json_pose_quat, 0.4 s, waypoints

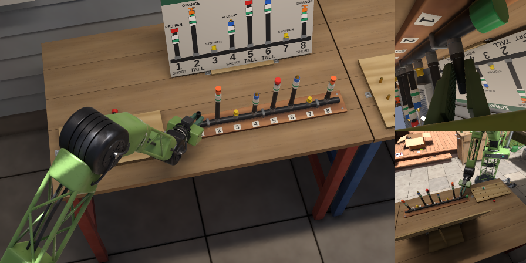R 1046 -263 65, 86 -14 -49, 16 99 0, 14. Base. Camera 92 -615 1736, 47 18 -87, 33 -94 -1
{"arm": {"position": [1.046, -0.263, 0.065], "rotation": [0.501, 0.068, 0.862, -0.040], "gripper": 0.014}, "base": [0.000, 0.000, 0.000]}

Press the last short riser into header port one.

{"arm": {"position": [1.045, -0.263, 0.064], "rotation": [0.501, 0.067, 0.862, -0.041], "gripper": 0.031}}
